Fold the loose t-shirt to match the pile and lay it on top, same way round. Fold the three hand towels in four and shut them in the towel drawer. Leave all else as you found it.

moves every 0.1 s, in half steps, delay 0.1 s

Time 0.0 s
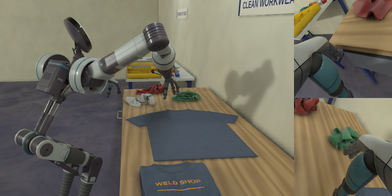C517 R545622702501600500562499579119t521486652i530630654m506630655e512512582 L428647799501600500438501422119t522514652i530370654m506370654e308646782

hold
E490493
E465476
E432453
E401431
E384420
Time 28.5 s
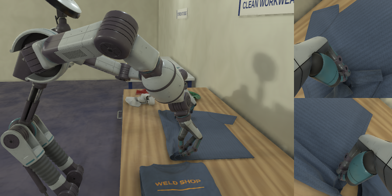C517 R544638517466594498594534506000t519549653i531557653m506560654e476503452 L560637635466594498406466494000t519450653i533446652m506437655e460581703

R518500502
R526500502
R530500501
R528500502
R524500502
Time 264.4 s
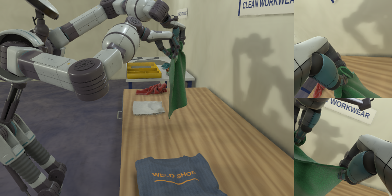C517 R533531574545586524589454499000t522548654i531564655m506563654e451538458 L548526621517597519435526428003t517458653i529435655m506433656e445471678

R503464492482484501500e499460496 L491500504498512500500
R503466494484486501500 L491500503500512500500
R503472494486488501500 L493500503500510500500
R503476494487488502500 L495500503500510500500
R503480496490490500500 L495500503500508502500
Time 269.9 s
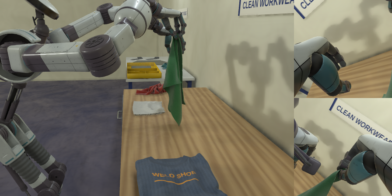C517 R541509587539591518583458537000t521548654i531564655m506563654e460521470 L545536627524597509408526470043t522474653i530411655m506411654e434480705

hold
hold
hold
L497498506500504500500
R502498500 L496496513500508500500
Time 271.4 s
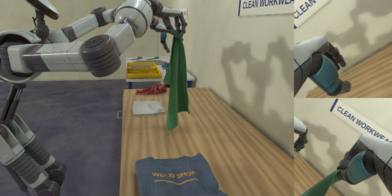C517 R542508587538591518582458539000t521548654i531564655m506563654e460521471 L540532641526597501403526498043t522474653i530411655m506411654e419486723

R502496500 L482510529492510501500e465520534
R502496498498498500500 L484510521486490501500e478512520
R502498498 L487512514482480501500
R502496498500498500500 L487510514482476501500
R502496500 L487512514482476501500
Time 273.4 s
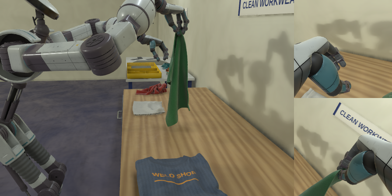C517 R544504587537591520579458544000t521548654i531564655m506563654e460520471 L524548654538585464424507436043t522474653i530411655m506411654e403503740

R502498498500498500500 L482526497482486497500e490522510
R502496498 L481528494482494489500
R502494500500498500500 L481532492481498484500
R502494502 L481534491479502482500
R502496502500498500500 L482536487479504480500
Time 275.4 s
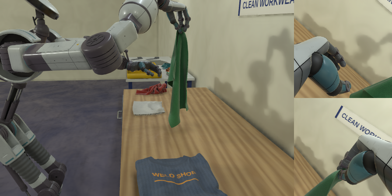C517 R546501587536591522577458548000t521548654i531564655m506563653e461519472 L514569639563535430426500433043t522474653i530411655m506411654e393535748

hold
hold
hold
hold
hold
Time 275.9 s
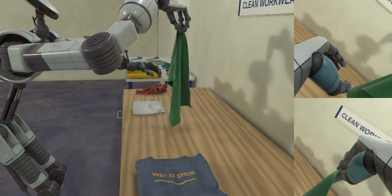C517 R546501587536591522577458548000t521548654i531564655m506563653e461519472 L514569639563535430426500433043t522474653i530411655m506411654e393535748

hold
hold
hold
hold
hold
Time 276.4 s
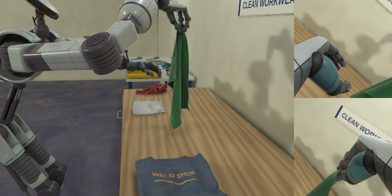C517 R546501587536591522577458548000t521548654i531564655m506563653e461519472 L514569639563535430426500433043t522474653i530411655m506411654e393535748

hold
hold
hold
hold
hold
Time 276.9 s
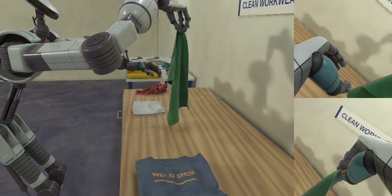C517 R546501587536591522577458548000t521548654i531564655m506563653e461519472 L514569639563535430426500433043t522474653i530411655m506411654e393535748

hold
hold
hold
hold
hold
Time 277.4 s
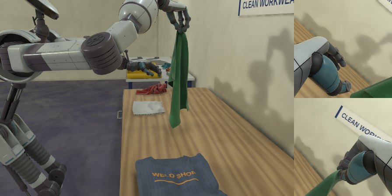C517 R546501587536591522577458548000t521548654i531564655m506563653e461519472 L514569639563535430426500433043t522474653i530411655m506411654e393535748

hold
hold
hold
hold
hold
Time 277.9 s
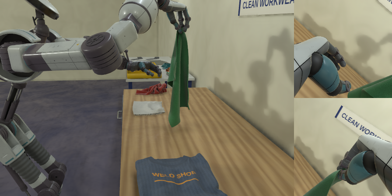C517 R546501587536591522577458548000t521548654i531564655m506563653e461519472 L514569639563535430426500433043t522474653i530411655m506411654e393535748

hold
hold
hold
hold
hold
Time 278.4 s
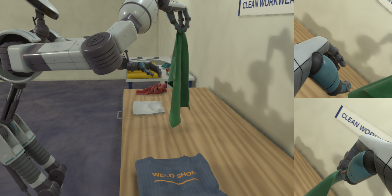C517 R546501587536591522577458548000t521548654i531564655m506563653e461519472 L514569639563535430426500433043t522474653i530411655m506411654e393535748

hold
hold
hold
hold
hold
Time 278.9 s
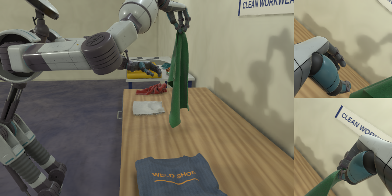C517 R546501587536591522577458548000t521548654i531564655m506563653e461519472 L514569639563535430426500433043t522474653i530411655m506411654e393535748

hold
hold
hold
hold
hold
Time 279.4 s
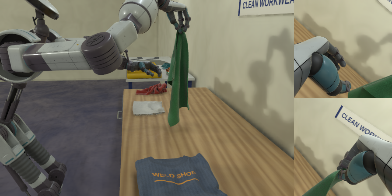C517 R546501587536591522577458548000t521548654i531564655m506563653e461519472 L514569639563535430426500433043t522474653i530411655m506411654e393535748

hold
hold
hold
hold
hold
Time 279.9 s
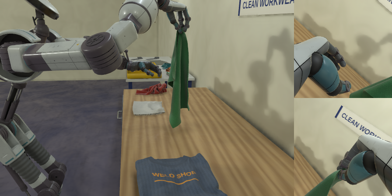C517 R546501587536591522577458548000t521548654i531564655m506563653e461519472 L514569639563535430426500433043t522474653i530411655m506411654e393535748

hold
hold
hold
hold
hold
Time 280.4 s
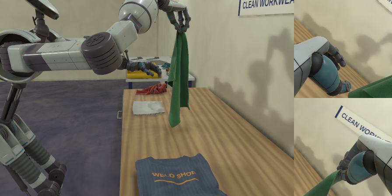C517 R546501587536591522577458548000t521548654i531564655m506563653e461519472 L514569639563535430426500433043t522474653i530411655m506411654e393535748

hold
hold
hold
hold
hold
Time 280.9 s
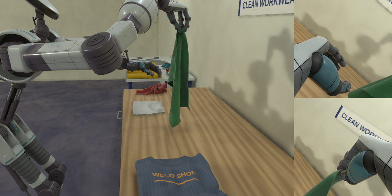C517 R546501587536591522577458548000t521548654i531564655m506563653e461519472 L514569639563535430426500433043t522474653i530411655m506411654e393535748

hold
hold
hold
hold
hold
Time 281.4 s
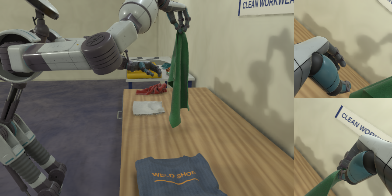C517 R546501587536591522577458548000t521548654i531564655m506563653e461519472 L514569639563535430426500433043t522474653i530411655m506411654e393535748

hold
hold
hold
hold
hold
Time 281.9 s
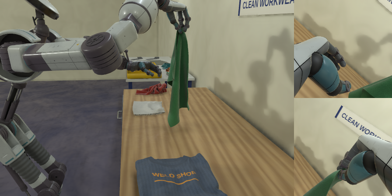C517 R546501587536591522577458548000t521548654i531564655m506563653e461519472 L514569639563535430426500433043t522474653i530411655m506411654e393535748

hold
hold
hold
hold
hold
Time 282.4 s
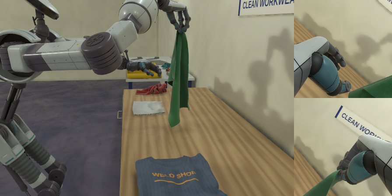C517 R546501587536591522577458548000t521548654i531564655m506563653e461519472 L514569639563535430426500433043t522474653i530411655m506411654e393535748

hold
hold
hold
hold
hold
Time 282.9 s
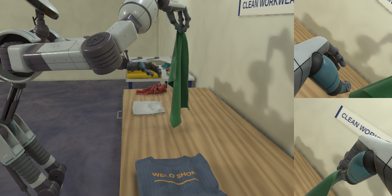C517 R546501587536591522577458548000t521548654i531564655m506563653e461519472 L514569639563535430426500433043t522474653i530411655m506411654e393535748

hold
hold
hold
hold
hold
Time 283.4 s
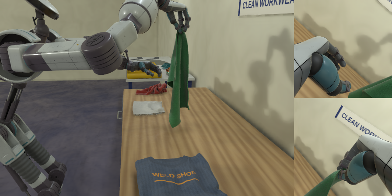C517 R546501587536591522577458548000t521548654i531564655m506563653e461519472 L514569639563535430426500433043t522474653i530411655m506411654e393535748

hold
hold
hold
hold
hold
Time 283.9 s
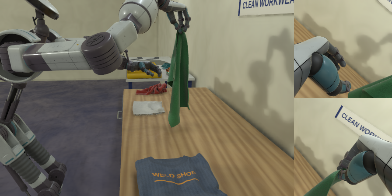C517 R546501587536591522577458548000t521548654i531564655m506563653e461519472 L514569639563535430426500433043t522474653i530411655m506411654e393535748

hold
hold
hold
hold
hold
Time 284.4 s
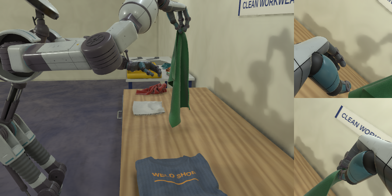C517 R546501587536591522577458548000t521548654i531564655m506563653e461519472 L514569639563535430426500433043t522474653i530411655m506411654e393535748

hold
hold
hold
hold
hold
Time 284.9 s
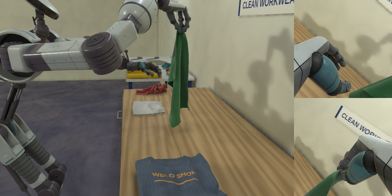C517 R546501587536591522577458548000t521548654i531564655m506563653e461519472 L514569639563535430426500433043t522474653i530411655m506411654e393535748

hold
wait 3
R500500500500502500500 L500500498
R502502498500506500500 L501498496500498500500e502514498
R503502496500508500500 L499498494
R503502496500510500500 L499500494500496500500
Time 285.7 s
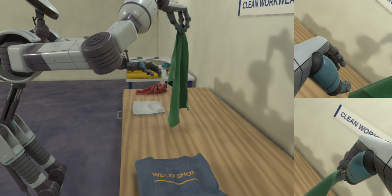C517 R546501587536591521578458546000t521548654i531564655m506563653e461519472 L514569638563535431426500433043t522474653i530411655m506411654e393536748

R503502496500514500500 L499498492e509512496
R505504495500516500500e501488504 L500498490500496500500e509518496
R505506495500516502500 L500498490e509520494
R505504495498518502500 L498496487500496500500e511516494
R505506495498520502500 L499498486500496500500e513516494
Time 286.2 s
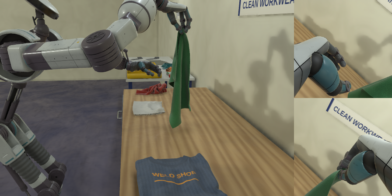C517 R547502585538591517584459536000t521548654i531564655m506563654e461517473 L514568636565535433428500430043t522474653i530411655m506411654e395539747

R507506493500522500500 L499496484500496500500e518518489
R507506493500524500500 L499496484500494500500e518520491
R507506493500524502500 L499496484500494500500e521518487
R505504495500524502500 L499496484502494500500e520516489
R507508493498524502500 L499496484e521516486
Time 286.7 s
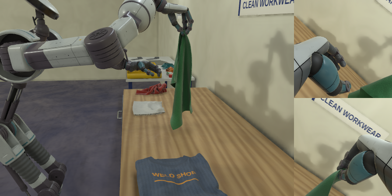C517 R549504583539591509590460518000t521548654i531564655m506563654e463515477 L513568632568535436431500427043t522474653i530411655m506411654e399544744

R507508493498524502500 L499496484500496502500e519520487
R507506493498524502500 L499496484500494502500e521520486
R507504493500524500500 L499498484500494500500
R507504493500524500500 L499496482500494500500
R507508493498524502500 L499498484
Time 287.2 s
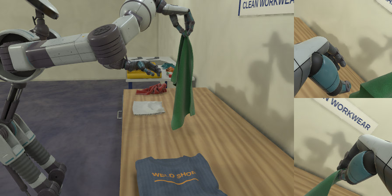C517 R551506581539592501592461498000t521548654i531564655m506563654e465512482 L513567628571536439435500424043t522474653i530411655m506411654e404548741

R507504495498524502500 L499496484502494500500e521520487
R507504495498524502500 L499496484502494500500e524526482
R507506495500524502500 L499498482500494502500e524526482
R507504495500524502500 L501496484500494500500
R507504495498524500500 L499496484
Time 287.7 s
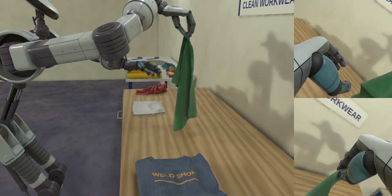C517 R553508579537593492590463479000t521548654i531564655m506563654e467510488 L513566624573537443439499421043t522474653i530411655m506411654e410553737

R505504495498524500500e508484532 L499494484502496500500
R505504495500524500500 L499496484502494502500e524520480
R507502495500524500500 L499496482500494500500e522530478
R507506497500524502500 L499498482500494500500e520530477
R507504497500524502500 L501496484500494500500e522518480
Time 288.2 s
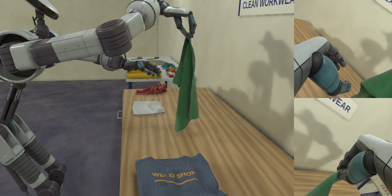C517 R554509577534593485584463460000t521548654i531564655m506563654e469508496 L513565620576538446442500418043t522474653i530411655m506411654e416557732

R507502497500524500500 L499498484500494502500e522512480
R507504495500524500500 L499498484e520516477
R507500497500524500500e503476531 L499494482502496500500e521522475
R507502497500524502500e499464530 L499498484502494500500e521528473
R507500497500524500500e497456530 L499496484500494500500e521526473
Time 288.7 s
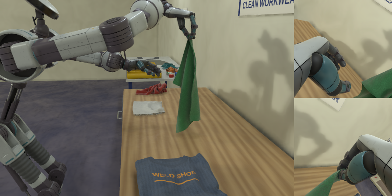C517 R556510576528593478573464441000t521548654i531564655m506563654e471503506 L513564616578539451446500416043t522474653i530411655m506411654e422563725

R505502497500524500500e493450529 L499498484500494500500e521520475
R505502497500524502500e486438530 L499496484500494500500
R505500497500524502500e485434536 L499494484502494500500
R507502495500522500500e487444536 L497496483
R507496497500522500500e485446538 L499492484500496500500
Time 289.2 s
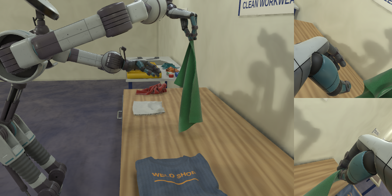C517 R557511575523594473560465429000t521548654i531564655m506563654e469491512 L512563612580539454450500413043t522474653i530411655m506411654e427567720

R505502495502522500500e487454538 L499500484500494502500
R505502497502522500500e487458540 L501496484500494500500
R507502497500520500500e487466538 L501496486502496500500
R504500499500516500500e493474539 L500498488502496500500
R504498499500514500500e492478533 L500500490500496502500
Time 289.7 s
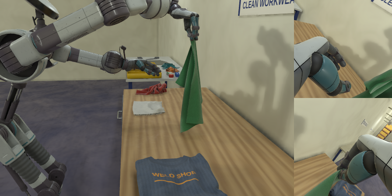C517 R559511574517594470546465418000t521548654i531564655m506563654e466480522 L512562608581540458454500411043t522474653i530411655m506411654e432567715

R503500496500514500500e493484529 L499500492500496502500
R503498496500512500500e495484530 L499496492
R502500498500510500500 L499500494
R502498498500508500500e496492520 L499498494500498500500
Re497492514
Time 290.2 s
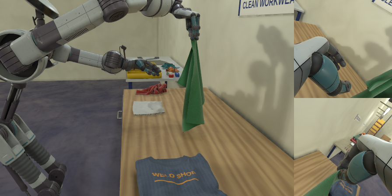C517 R559511573513594468536466413000t521548654i531564655m506563654e464476531 L512562607582541460456500410043t522474653i530411655m506411654e435568711

R500500500500502500500
hold
hold
hold
hold
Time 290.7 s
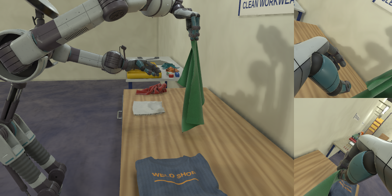C517 R559511573513594468535466413000t521548654i531564655m506563654e464475531 L512562606582541460456500410043t522474653i530411655m506411654e435567710

hold
hold
hold
hold
hold
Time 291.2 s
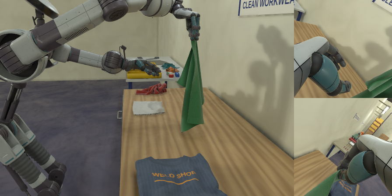C517 R559511573513594468535465413000t521548654i531564655m506563654e464475531 L512562606582541460456500410043t522474653i530411655m506411654e435567710

hold
hold
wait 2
L508498491
L515496482
L523496472
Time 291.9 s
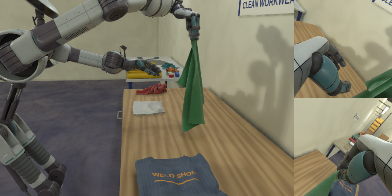C517 R559511573513594468535465413000t521548654i531564655m506563654e464475531 L513562605582541460456500410043t522474653i530411655m506411654e436568710

L526496468
L529496465e529496465
L528494467e529494465
L529494465e527496464
L526496466e525498466
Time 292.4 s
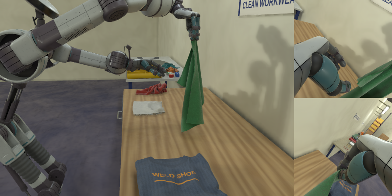C517 R559511573513594468535465413000t521548654i531564655m506563654e464475531 L520560597582541460456500410043t522474653i530411655m506411654e442567701

L524496470
L518496477
L510496488
hold
L500500500
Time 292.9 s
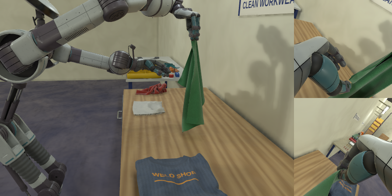C517 R559511573513594468535465413000t521548654i531564655m506563654e464475531 L525560591582541460456500410043t522474653i530411655m506411654e447567694

hold
L500500500
hold
hold
hold
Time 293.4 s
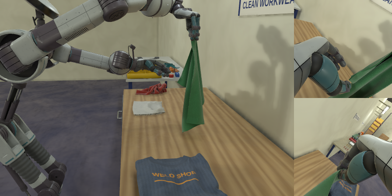C517 R559511573513594468536465413000t521548654i531564655m506563654e464475531 L525560591582541460456500410043t522474653i530411655m506411654e447567694

hold
hold
hold
L509502497
L515506495
L524508490
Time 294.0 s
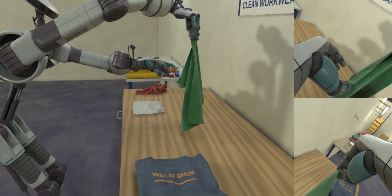C517 R559511573513594468536465413000t521548654i531564655m506563654e464475531 L525560591582541460456500410043t522474653i530411655m506411654e447567694

L529510487e508496487
L533510488
L533510488
L533512488
L531510487e504520478
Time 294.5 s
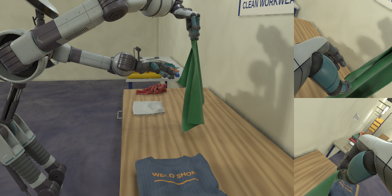C517 R559511573513594468535465413000t521548654i531564655m506563654e464475531 L533562588582541460456500410043t522474653i530411655m506411654e449568690

L531510487e501534474
L531512487e500528476
L526510489
L519506493
L509506496
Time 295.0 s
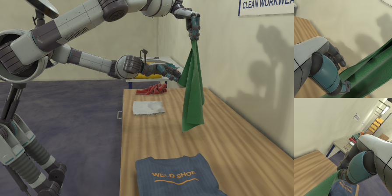C517 R559511573513594468535465413000t521548654i531564655m506563654e463475531 L541565584582541460456500410043t522474653i530411655m506411654e450573685

hold
hold
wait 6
Lt500498500i500503500m500503500
Lt500495500i500505500m500505500
Li500505500m500505500
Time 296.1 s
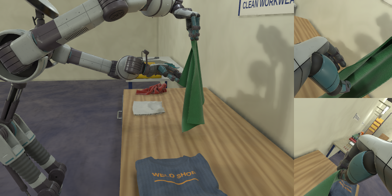C517 R559511573513594468536465413000t521548654i531564655m506563654e464475531 L542565584582541460456500410040t522473653i530412655m506412654e450573684

Lt500496500i500505500m500505500
Lt500496500i500505500m500505500
Li500505500m500505500
Lt500496500i500506500m500505500
Lt500496500i500506500m500505500
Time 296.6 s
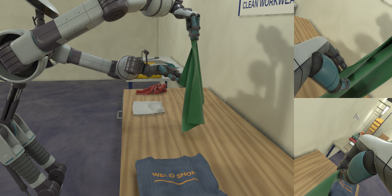C517 R559511573513594468536465413000t521548654i531564655m506563654e464475531 L542565584582541460456500410026t522466653i530420655m506420655e450573684

Lt500496500i500506500m500505500
Lt499496500i500506500m500505500
Lt499496500i500506500m500505500
Lt500496500i500506500m500505500
Lt500495500i500506500m500505500
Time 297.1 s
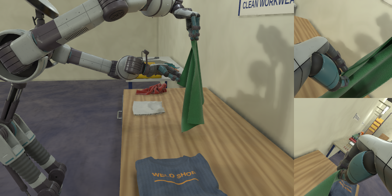C517 R559511573513594468536465413000t521548654i531564655m506563654e464475531 L542565584582541460456500410011t521460653i530430655m506428655e450573684

Lt500495500i500506500m500505500
Lt500495500i500507499m500505500
Lt500495500m500506500
Lt500493500m500506500
Lt501490497i500509497m500503498
